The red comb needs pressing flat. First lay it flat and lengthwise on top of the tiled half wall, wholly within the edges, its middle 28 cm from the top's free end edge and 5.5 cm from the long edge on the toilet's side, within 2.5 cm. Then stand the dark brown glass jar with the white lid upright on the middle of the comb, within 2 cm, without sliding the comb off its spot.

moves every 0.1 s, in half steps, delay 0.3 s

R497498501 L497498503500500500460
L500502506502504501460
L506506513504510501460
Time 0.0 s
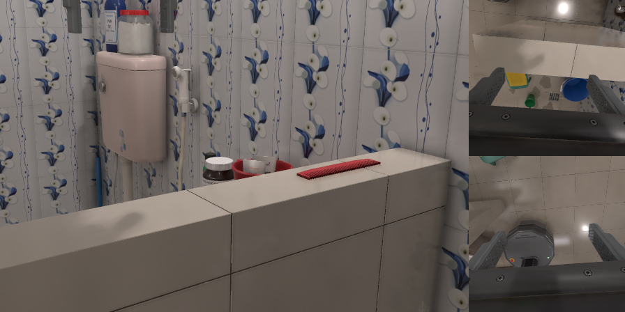C515 R366543269500600500418500442110e320513320 L466509419500600500582500558110e460474489

L518512523508516503500
L527518534510524501460
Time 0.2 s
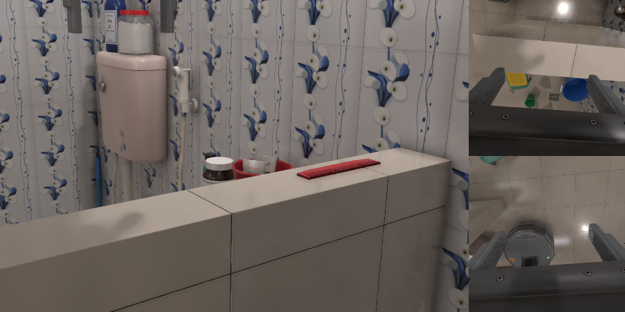C515 R366543269500600500418500442110e320513320 L466509419500600500582500557110e460474489

L532524538512530502466
L535524541515532501500
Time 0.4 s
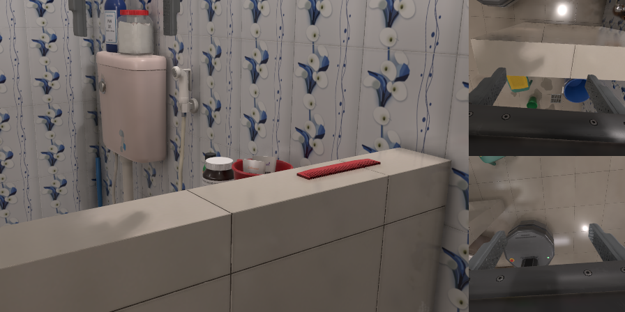C515 R366543269500600500418500442110e320513320 L467511420499600502585500553099e460474489

R496500501 L535524541515532501500
L535524541513532500500
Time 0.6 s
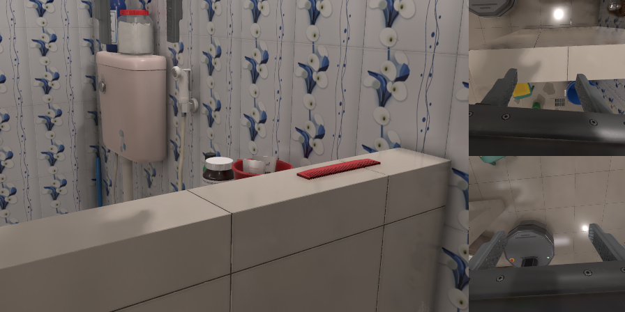C515 R366543269500600500418500442110e320513320 L471513424498600507590498544070e459474490

L537522542513534500500
L539520542513534498500
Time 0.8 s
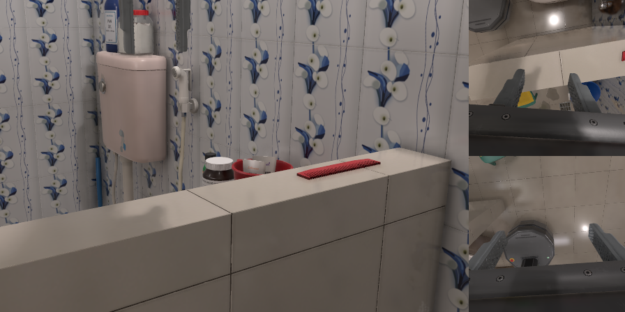C515 R366542269500600500418500442110e320513320 L476516428499599512595497533058e458476491

L537520540513532498500
L538520538513532498500
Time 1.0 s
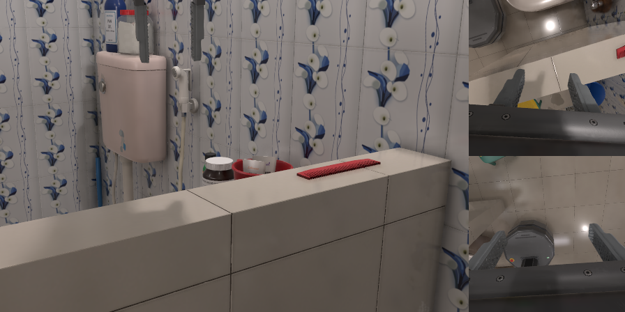C515 R366543269500600500418500442110e320513320 L480519432500599517598496520058e458477492

L539518536514532496500
L539516534515532494500
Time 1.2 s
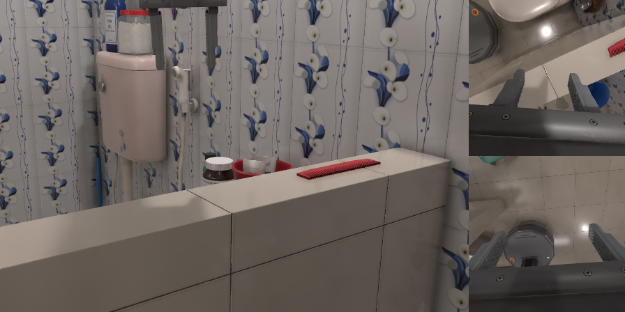C515 R366543269500600500418500442110e320513320 L485522437503598522600496507058e457477493

L541516530515532494500
L541516528516532495500
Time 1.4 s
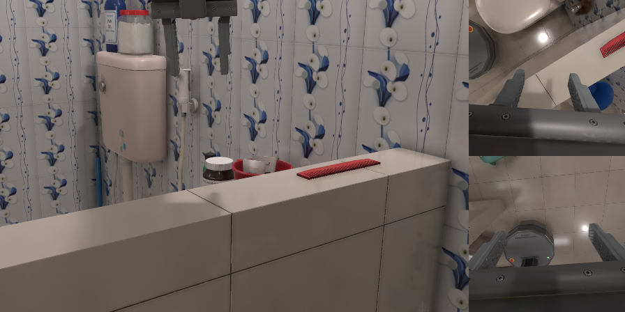C515 R366543269500600500418500442110e320513320 L489524441506596526600495495058e456479493

L542514526516532495500
L543512523517532493500
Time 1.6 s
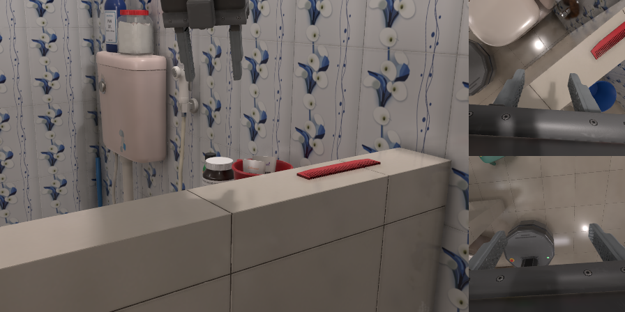C515 R366543269500600500418500442110e320513320 L494526444511595531598494482058e456481494

L544512521517530493500
L545510517517530493500
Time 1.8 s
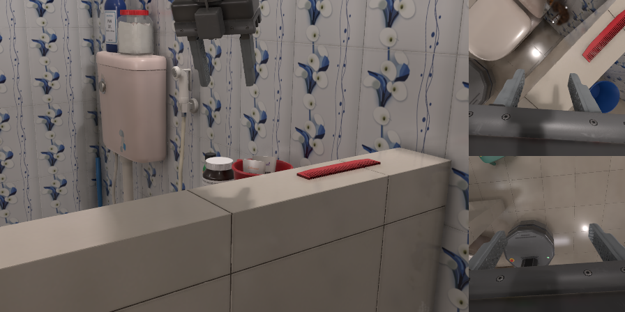C515 R366543269500600500418500442110e320513320 L499528447517592535595494470058e455484493

L546510513518530491500
L547512509516530489500
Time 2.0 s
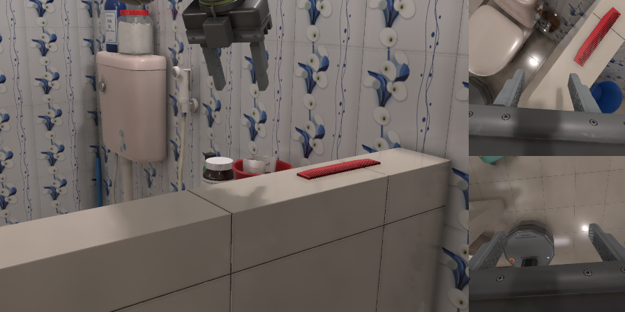C515 R366543269500600500418500442110e320513320 L505530450523589538591494458058e455486492

L548512507516530489500
L549512506516530489500
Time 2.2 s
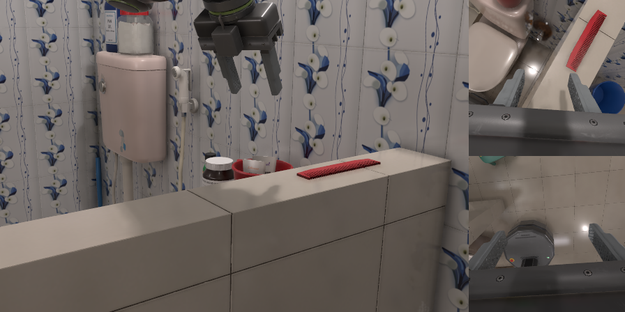C515 R366543269500600500418500442110e320513320 L510532451530586541585495448058e454489491

L549510504515530488500
L548510501514530490500
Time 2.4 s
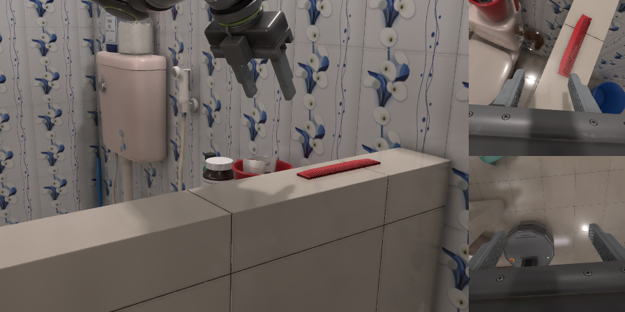C515 R366543269500600500418500442110e320513320 L516533452538582543579496438058e454493490

L540510501513524492500
L530506499509516492500
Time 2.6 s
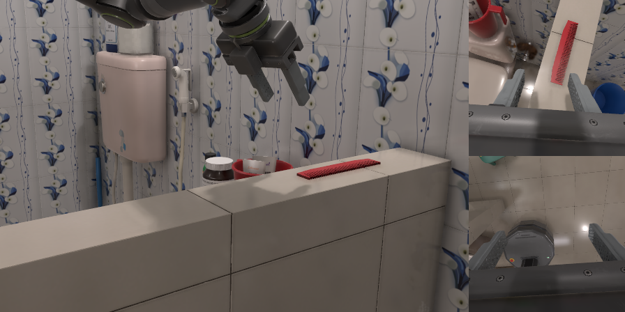C515 R366543269500600500418500442110e320513320 L522535453546578543571497430058e453496488

L515502499506510496500
hold
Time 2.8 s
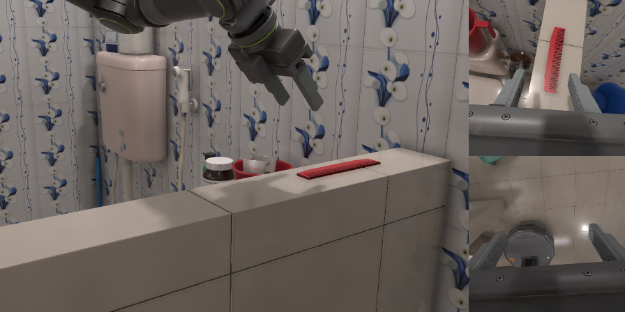C515 R366543269500600500418500442110e320513320 L527536453553574542563499422058e452498488

hold
hold
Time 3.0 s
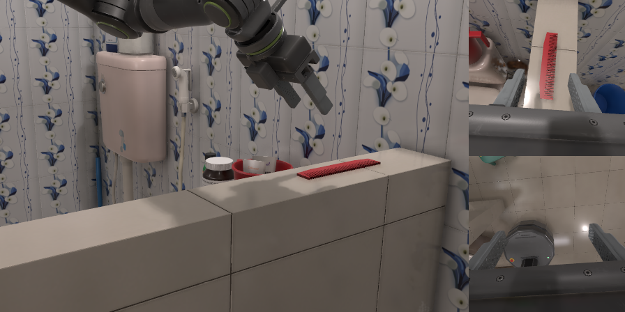C515 R366543269500600500418500442110e320513320 L530537452556572541559500419058e452500486

hold
hold
L495494503
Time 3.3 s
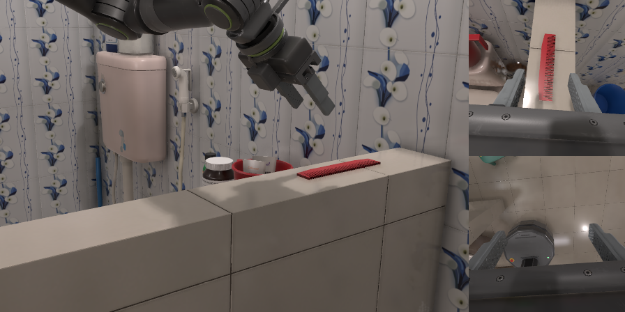C515 R366543269500600500418500442110e320513320 L531537452557571541558501418058e451501486

hold
L495496503
hold
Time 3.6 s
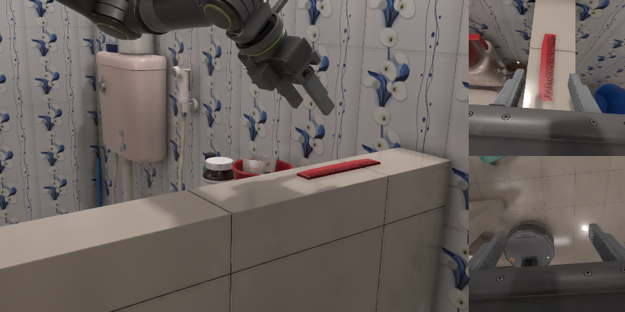C515 R366543269500600500418500442110e320513320 L531537452557571541558501418058e451501486

hold
L508510509
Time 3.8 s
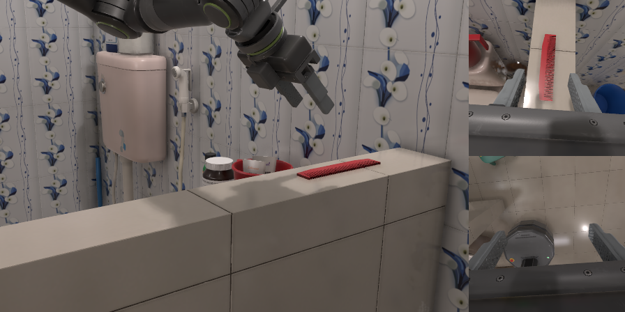C515 R366543269500600500418500442110e320513320 L530537453557571541558501418058e451500487

L522526518499500497500
L537546527
L549560535
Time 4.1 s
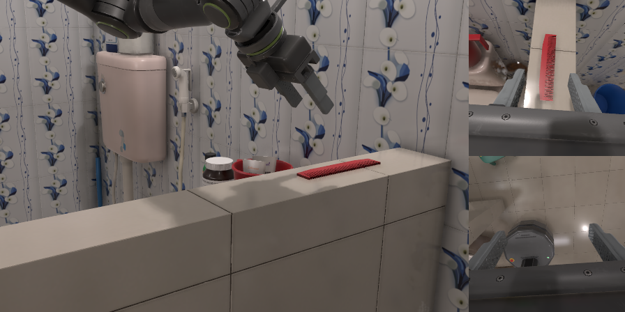C515 R366543269500600500418500442110e320513320 L530537453557571541558501418058e451500487

L555564537
L552562534
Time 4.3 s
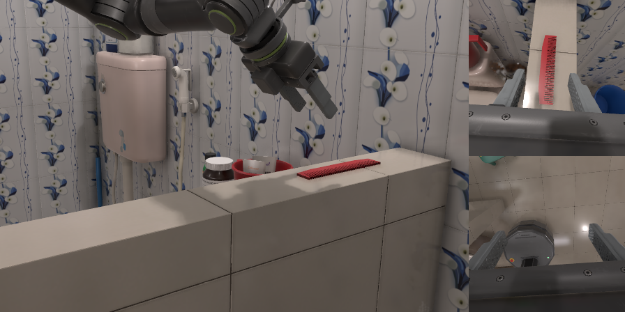C515 R366543269500600500418500442110e320513320 L533540454558571541558500419058e451501486

L542548526501502498500
L527532520
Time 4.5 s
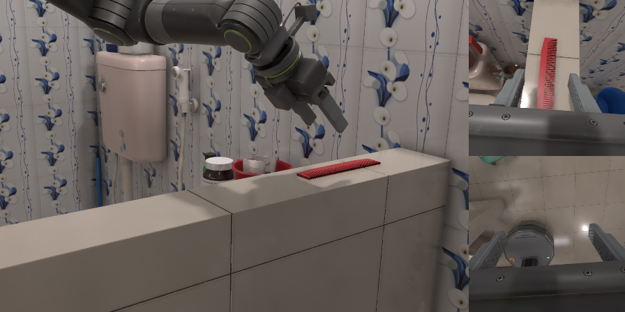C515 R366543269500600500418500442110e320513320 L539547458558571541558500419058e451504483

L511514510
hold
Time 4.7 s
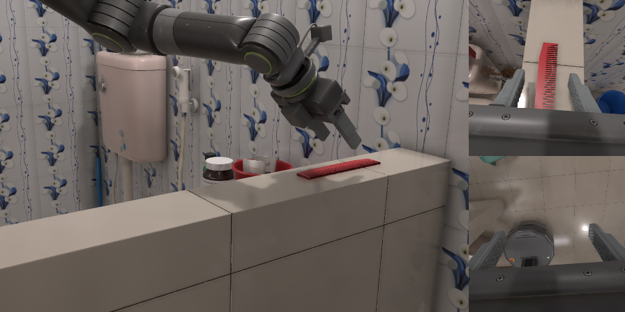C515 R366543269500600500418500442110e320513320 L545554462557571541558500419058e451506479

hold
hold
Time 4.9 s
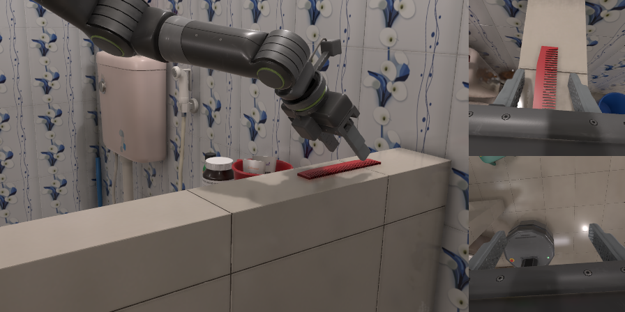C515 R367543269500600500418500442110e320513320 L549558464558571541558500418058e452507476

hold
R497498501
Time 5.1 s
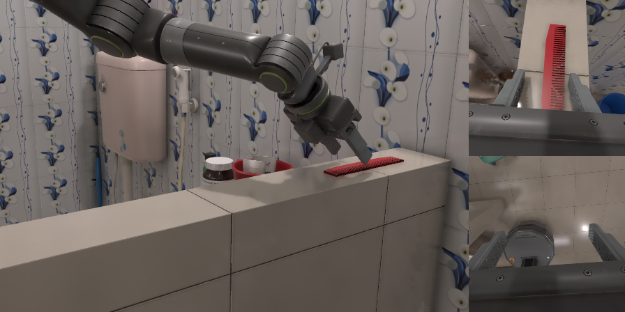C515 R366543269500600500418500442110e320513320 L549559465558571541558500418058e452507475

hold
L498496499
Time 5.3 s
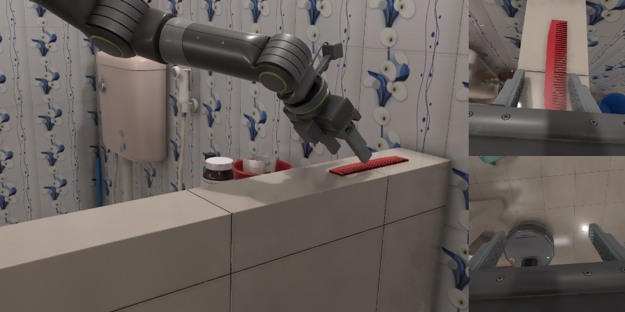C515 R366543269500600500418500442110e320513320 L549559465558570541557500418058e452507475

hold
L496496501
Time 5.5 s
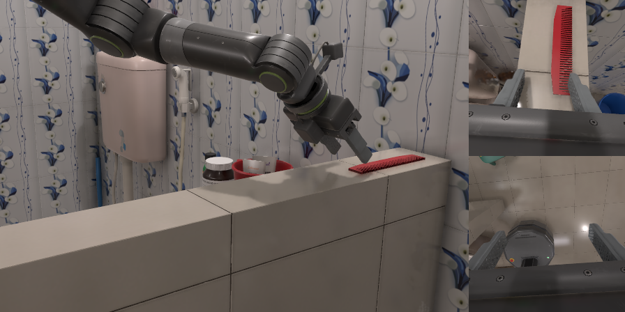C515 R366543269500600500418500442110e320513320 L549559465558570541557500418058e452507475

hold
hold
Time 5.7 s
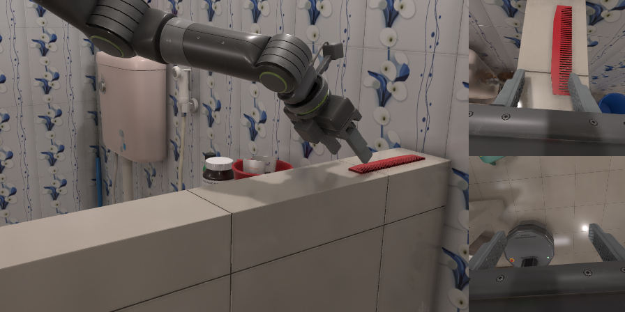C515 R366543269500600500418500442110e320513320 L550559465558570541557500418058e452507475

L508492503
L520490502
L533492502499500502500
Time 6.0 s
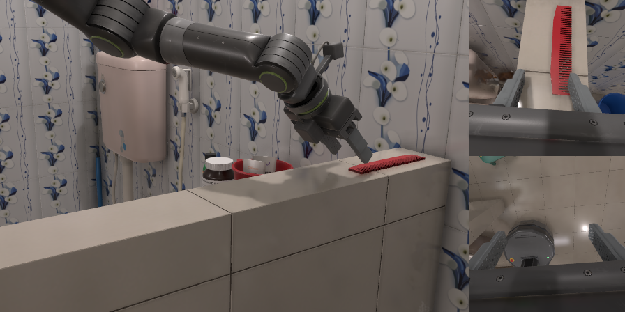C515 R366543269500600500418500442110e320513320 L550559465558570541557500418058e452507475

L537496502
L533500502499500502500
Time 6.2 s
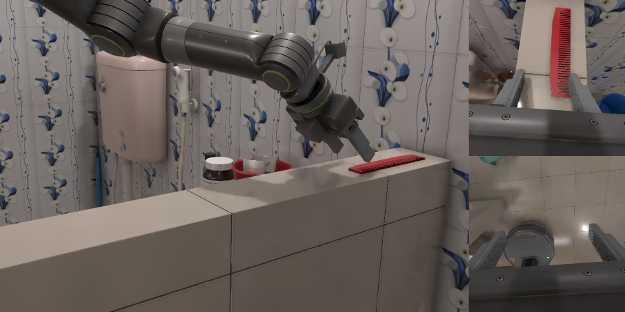C515 R366542269500600500418500442110e320513320 L551558465558570540557499418058e453507474

L521504501
L506500500
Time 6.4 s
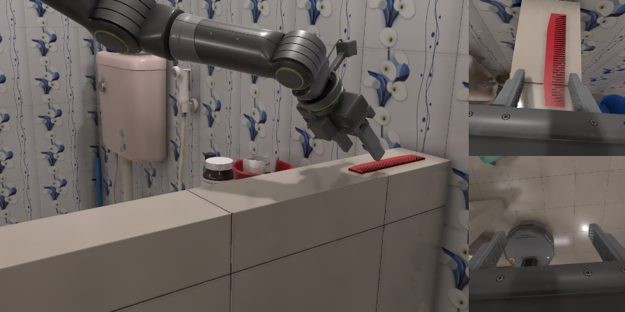C515 R366543269500600500418500442110e320513320 L556558465558571540558500418058e455505469

hold
L493496502498500499500
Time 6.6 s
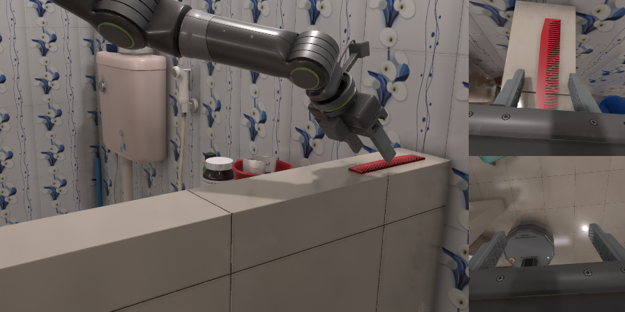C515 R366543269500600500418500442110e320513320 L560559465557572540558500418058e458502463

hold
L495496503
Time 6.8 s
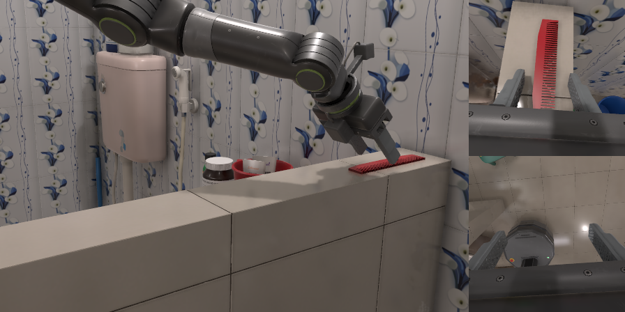C515 R366543269500600500418500442110e320513320 L561559465557572540557500418058e459501459

hold
L494496500
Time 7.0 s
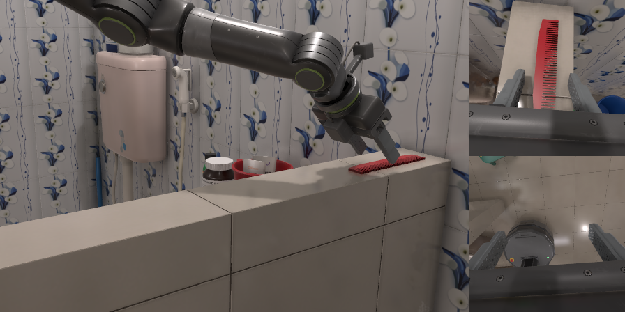C515 R366542269500600500418500442110e320513320 L561559465557572540557500418058e459501460

L494502500
L493508502
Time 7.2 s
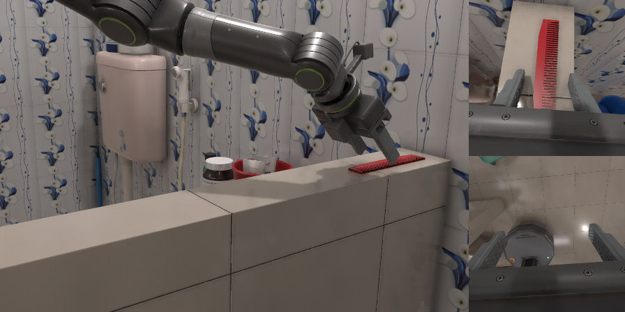C515 R366543269500600500418500442110e320513320 L561559465557572540557500418058e459501460

L494510500
L494510500502498501500
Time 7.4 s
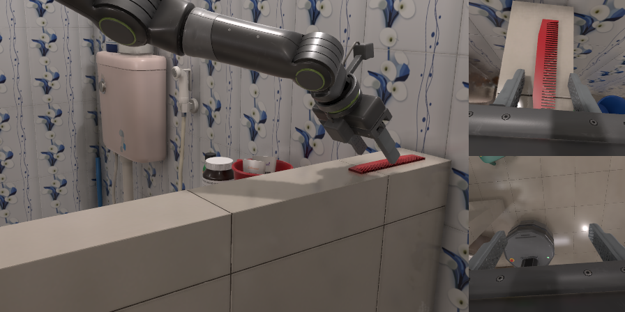C515 R366543269500600500418500442110e320513320 L561559465557572540557500418058e459501460

L494506500
hold
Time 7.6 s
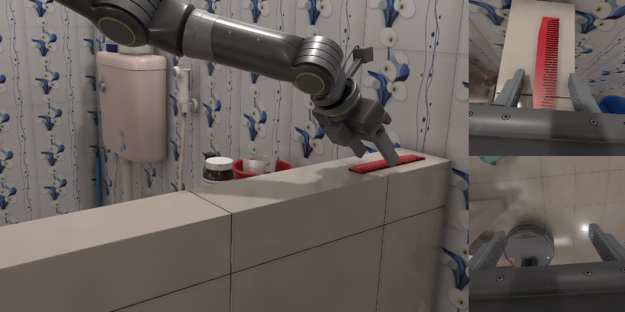C515 R366543269500600500418500442110e320513320 L561561465557572540557500418058e460501458

hold
L493494502498500499470
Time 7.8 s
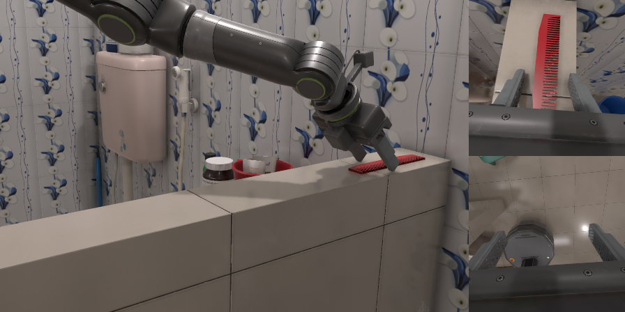C515 R366543269500600500418500442110e320513320 L561562465556572541558501419058e460501456

hold
hold
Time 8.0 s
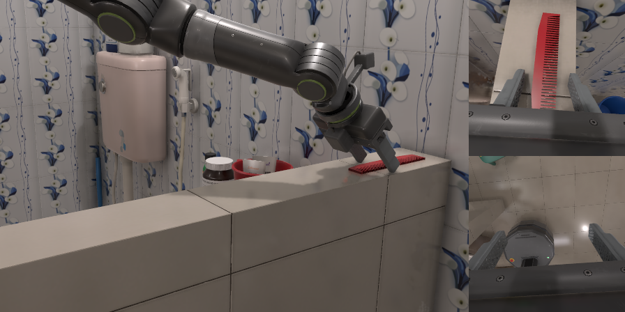C515 R366543269500600500418500442110e320513320 L561563465556572541558501419058e460500454

hold
hold
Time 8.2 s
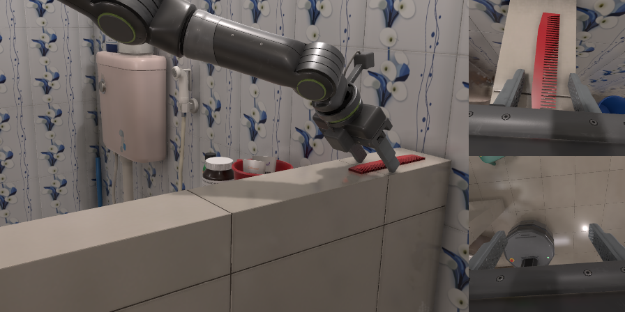C515 R366543269500600500418500442110e320513320 L561563465556572540558500419058e460500455

hold
hold
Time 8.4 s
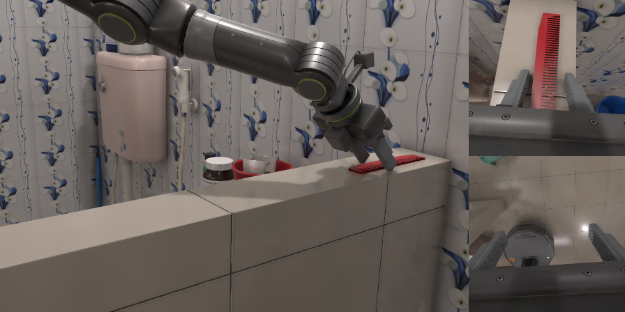C515 R366543269500600500418500442110e320513320 L561563465556572540558500419040e460500455

L493486502
L493474502
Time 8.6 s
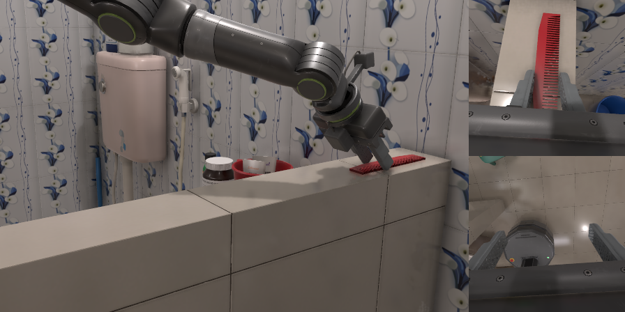C515 R366543269500600500418500442110e320513320 L561562465556572540558500419032e460500455

L493470502
L492472504
L491482501
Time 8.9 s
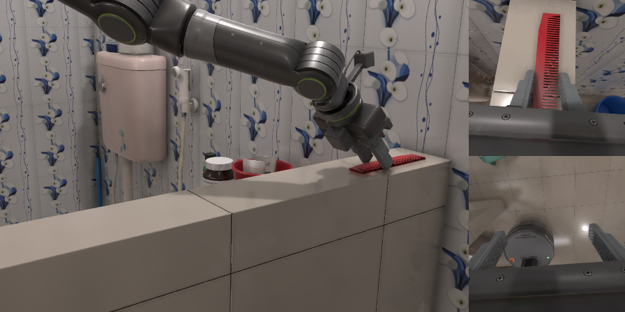C515 R366543269500600500418500442110e320513320 L561562465556572540558500419032e460500456

L494492500
hold
